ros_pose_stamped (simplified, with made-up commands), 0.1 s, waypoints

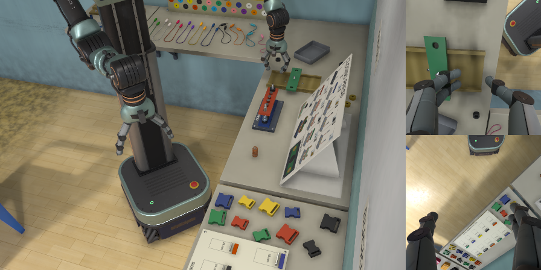R 620 -171 322, 0 0 -100, 0 100 0, 126, tips 0 -75 146, 12 74 147, -12 74 147. L 205 544 74, 0 0 -100, -71 -71 0, 43, tips 0 30 146, 12 -30 147, -12 -30 147. Base. Camera 1465 -333 1102, -68 27 -68, 43 90 -8
right_pose: {position: {x: 0.6197, y: -0.1706, z: 0.3219}, orientation: {x: 0.000, y: -1.000, z: 0.001, w: 0.001}}
right_gripper: {position: 0.1261}
right_thumb: {thumb_x: 0.0000, thumb_y: -0.0749, thumb_z: 0.1456}
right_index: {index_x: 0.0115, index_y: 0.0737, index_z: 0.1467}
right_middle: {middle_x: -0.0115, middle_y: 0.0737, middle_z: 0.1467}
left_pose: {position: {x: 0.2047, y: 0.5443, z: 0.0741}, orientation: {x: 0.924, y: -0.382, z: 0.002, w: 0.001}}
left_gripper: {position: 0.0430}
left_thumb: {thumb_x: 0.0000, thumb_y: 0.0304, thumb_z: 0.1455}
left_index: {index_x: 0.0115, index_y: -0.0298, index_z: 0.1468}
left_middle: {middle_x: -0.0115, middle_y: -0.0296, middle_z: 0.1466}
base: {forward: 0.0000, left: 0.0000, turn_left: 0.000}

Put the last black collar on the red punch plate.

right_pose: {position: {x: 0.6193, y: -0.1702, z: 0.3222}, orientation: {x: 0.000, y: -1.000, z: 0.000, w: 0.000}}
right_index: {index_x: 0.0115, index_y: 0.0736, index_z: 0.1468}
right_middle: {middle_x: -0.0115, middle_y: 0.0736, middle_z: 0.1468}
left_pose: {position: {x: 0.1403, y: 0.5932, z: 0.0576}, orientation: {x: 0.924, y: -0.382, z: -0.002, w: 0.001}}
left_gripper: {position: 0.0437}
left_thumb: {thumb_x: 0.0000, thumb_y: 0.0304, thumb_z: 0.1454}
left_index: {index_x: 0.0115, index_y: -0.0306, index_z: 0.1460}
left_middle: {middle_x: -0.0115, middle_y: -0.0306, middle_z: 0.1461}
base: {forward: 0.0004, left: 0.0010, turn_left: 0.000}
